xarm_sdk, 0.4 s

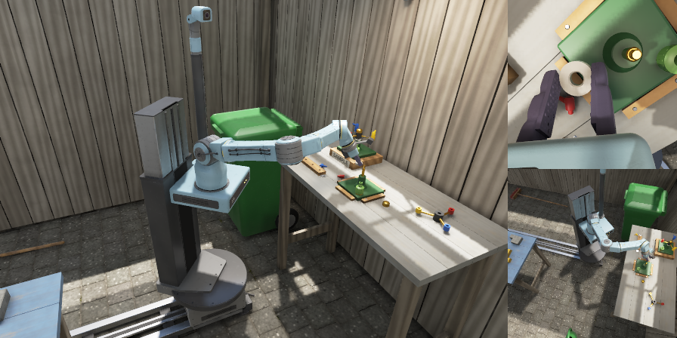R 714 201 123, 56 11 -82, 20 -98 0, 30. Base. Camera 656 -1247 832, -26 84 -48, 96 30 0
arm.set_servo_cartesian([714.3, 201.4, 123.4, 180.0, -34.8, 11.5])
arm.set_gripper_position(358)
base.move(0.0, 0.0, 0.0)

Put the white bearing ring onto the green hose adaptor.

arm.set_servo_cartesian([717.3, 179.1, 156.7, 180.1, -34.6, 11.3])
arm.set_gripper_position(0)
